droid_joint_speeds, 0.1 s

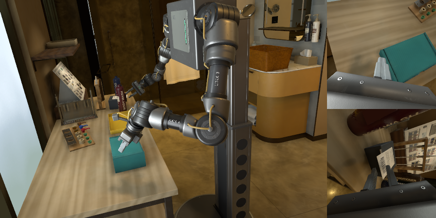R joints -18 62 -37 44 33 25 1, 318 -792 85, 85 -17 -50, 49 -9 87, 26. L joints 15 26 -34 112 -55 -58 66, 470 130 128, 47 -32 -82, -57 -82 0, 0. Torso joints 918. Base. Camera 501 1094 641, -22 -91 -35, -96 26 -9

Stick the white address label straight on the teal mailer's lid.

[0.13, 0.02, -0.03, -0.02, -0.11, 0.00, -0.03, 0.76, 0.00, 0.00, 0.00, 0.00, 0.00, 0.00, 0.00, 1.00, 0.000, 0.000, 0.000, 0.00]
